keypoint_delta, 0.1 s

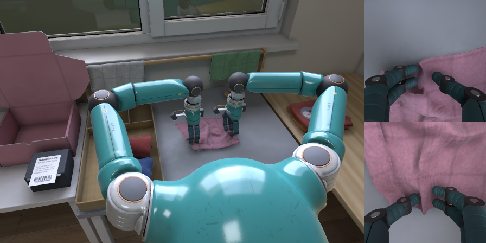R 195 706 756, 0 100 2, -18 -2 98, 20, tips 0 -18 143, 12 19 145, -12 19 145. L 36 706 723, 0 100 -2, -16 2 99, 22, tips 0 19 144, 12 -19 145, -12 -20 145. Base. Camera 721, 0 65 76, 100 0 0

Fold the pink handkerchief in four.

R501504499499500507501500497t500503500i500498500m500498500 L499505502501501489499499501t500496500i500503500m500503500
